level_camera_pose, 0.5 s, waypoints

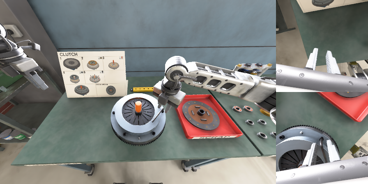R 119 357 252, 2 100 3, 74 0 -68, 28. L -418 262 299, 0 100 0, 94 -1 -35, 24. Base. Head 0 45. Camera 494, 0 71 71, 100 0 0
R530589313502600503574500432028 L396565325500600500594499465024 B500500500 E500500

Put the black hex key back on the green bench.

R529589313502600503574500432028
